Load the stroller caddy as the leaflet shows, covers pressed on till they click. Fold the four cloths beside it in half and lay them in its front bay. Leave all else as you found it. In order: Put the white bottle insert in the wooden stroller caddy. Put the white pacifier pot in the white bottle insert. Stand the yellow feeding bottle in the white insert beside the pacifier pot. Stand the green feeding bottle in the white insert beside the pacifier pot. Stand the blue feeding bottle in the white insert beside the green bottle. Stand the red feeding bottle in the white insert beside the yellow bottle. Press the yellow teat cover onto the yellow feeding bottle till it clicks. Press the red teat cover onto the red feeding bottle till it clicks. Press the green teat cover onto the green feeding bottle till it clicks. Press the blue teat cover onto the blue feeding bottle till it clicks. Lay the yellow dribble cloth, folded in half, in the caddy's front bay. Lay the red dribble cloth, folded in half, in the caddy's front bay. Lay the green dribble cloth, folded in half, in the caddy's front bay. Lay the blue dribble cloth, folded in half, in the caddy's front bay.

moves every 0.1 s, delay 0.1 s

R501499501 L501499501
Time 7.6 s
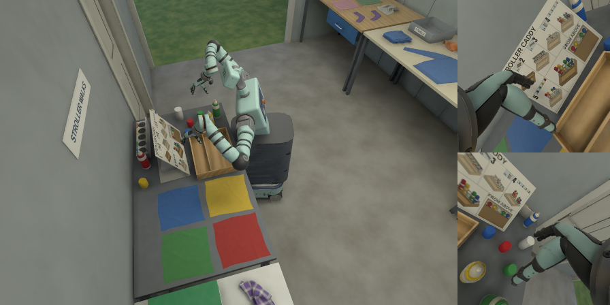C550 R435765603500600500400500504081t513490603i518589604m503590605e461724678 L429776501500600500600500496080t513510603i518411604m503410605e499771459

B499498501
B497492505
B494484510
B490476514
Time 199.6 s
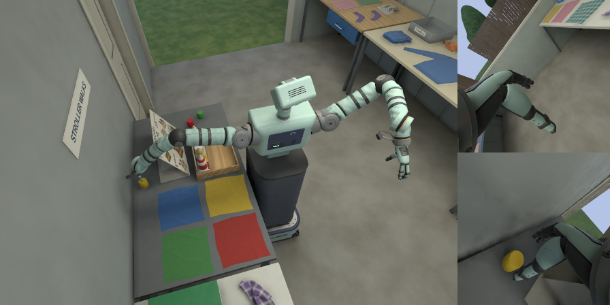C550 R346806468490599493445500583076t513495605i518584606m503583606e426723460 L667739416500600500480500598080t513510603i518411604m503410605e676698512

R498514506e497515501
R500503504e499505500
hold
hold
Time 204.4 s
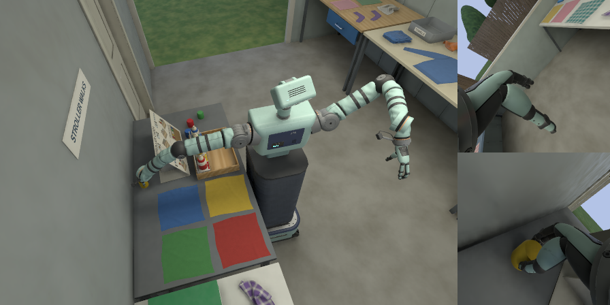C550 R345828471488599492447500585040t513512604i518565605m504565605e424743460 L667739416500600500480500598080t513510603i518411604m503410605e677698512

Ri499477494
hold
hold
hold
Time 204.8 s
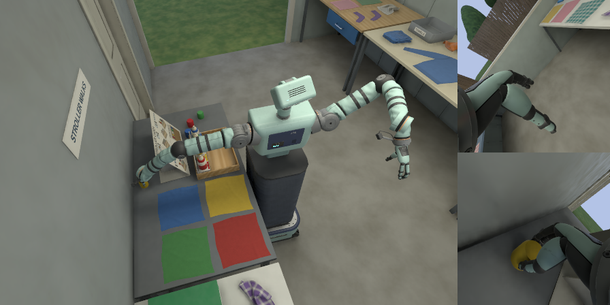C550 R345828471488599492447500585039t513512604i518564605m503564605e424743460 L667739416500600500480500598080t513510603i518411604m503410605e677698512

hold
hold
R501491500
R501484500
R501482500
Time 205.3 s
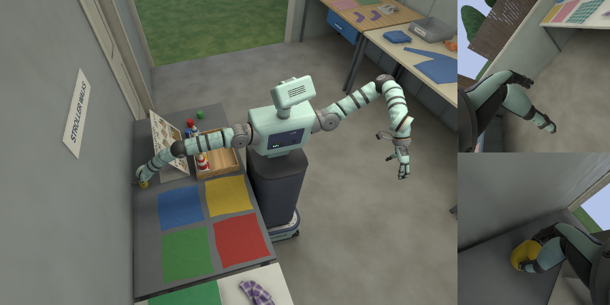C550 R345825471488599492447500585039t513512605i518563605m503564605e424739460 L667739416500600500480500598080t513510603i518411604m503410605e677698512

R502480499
R504473496500498500500
R506467492500497500500
R508464490500496500500
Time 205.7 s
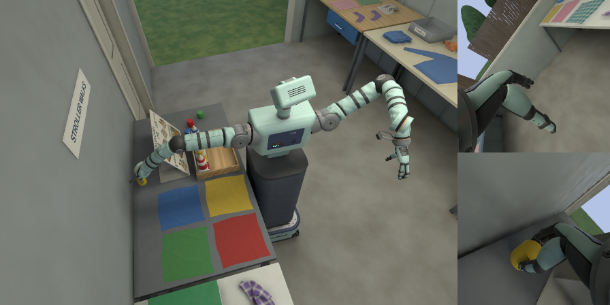C550 R346814468488599492445500583039t513512605i518563605m503564605e425728460 L667739416500600500480500598080t513510603i518411604m503410605e677698512

R508464490500495499500
R508464491500496499500
R509466490500495499500
R513473483500490500500
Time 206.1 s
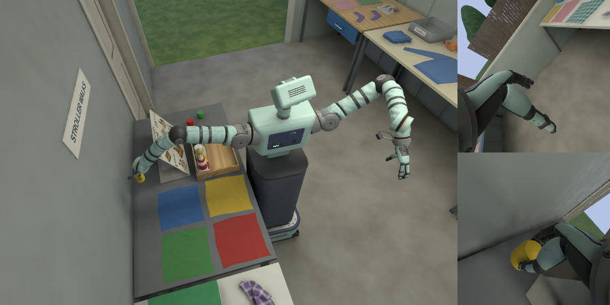C550 R349799463489599491438500579039t513512605i518563605m503564605e428713462 L667739416500600500480500598080t513510603i518411604m503410605e677698512

R519481475500485500500
R521486472500483499500
R521486472500483499500
R522486472500483500500
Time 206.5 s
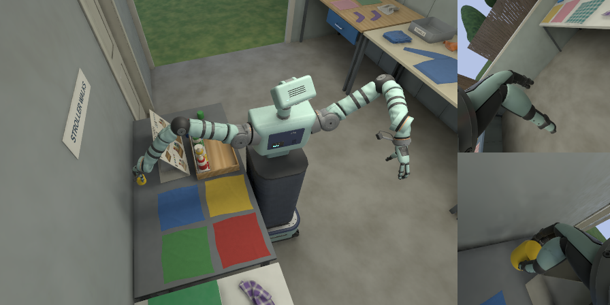C550 R356793453491599490423499564039t513512605i518563605m503564605e432705463 L667739416500600500480500598080t513510603i518411604m503410605e677698512

R522486472499483500500
R521486472499483499500e512484501
R521486472500483499500
R521486473500483499500
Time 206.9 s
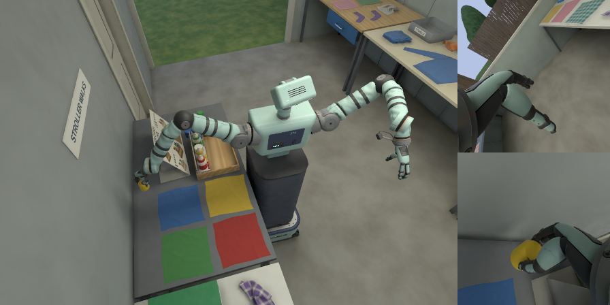C550 R367787438494599488408499539039t513512605i518563605m503564605e439695464 L667739416500600500480500598080t513510603i518411604m503410605e676698512

R521486473499483499500
R521486472499483499500
R520486472500483500500
R520486473500483500500
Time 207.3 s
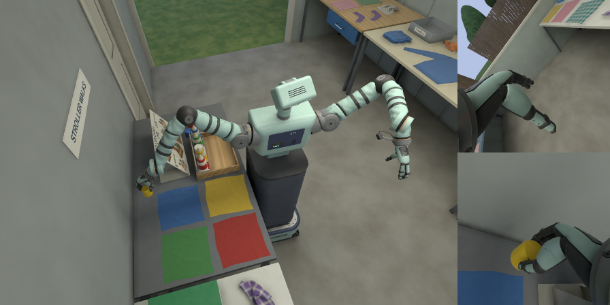C550 R376781424497599487401499513039t513512605i518563605m503564605e442690466 L667739416500600500480500598080t513510603i518411604m503410605e676698512

R521486473499483499500
R521486472499483499500t501534490i499478494
R522487473500483500500
R529491477500483500500
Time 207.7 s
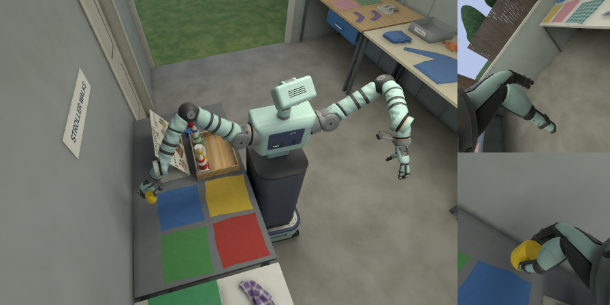C550 R384776413501599486401500490039t513512605i518563605m503564605e444689468 L667739416500600500480500598080t513510603i518411604m503410605e676698512

R536496480499482499500
R539498482499482499500
R540497482499482499500
R540498482500482499500
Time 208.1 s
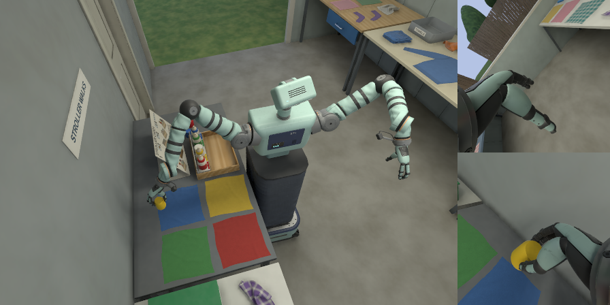C550 R400775403505599487407499463039t512512604i518563605m503564605e446686470 L667739416500600500480500598080t513510603i518411604m503410605e676698512

R539498482500482499500
R539498482500483499500t504534490m501487496e496503503
R540498482500483499500
R540498481499482500500
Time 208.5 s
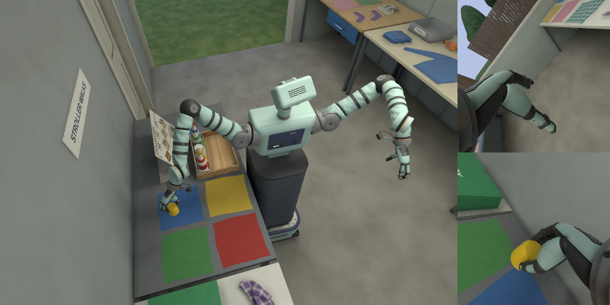C550 R420774393508599490423500437039t512512604i518563605m503564605e445687471 L667739416500600500480500598080t513510603i518411604m503410605e676698512

R539498481499482500500
R540498482500482499500
R540498482500482499500
R539498482500482499500
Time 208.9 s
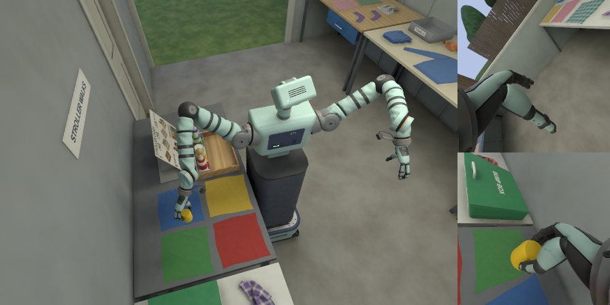C550 R437774384511599492443500418039t512512605i518563605m504564605e442690468 L667739416500600500480500598080t513510603i518411604m503410605e676698512

R539498482500482499500
R539497481499482499500
R539497481499482499500
R539498482500482499500
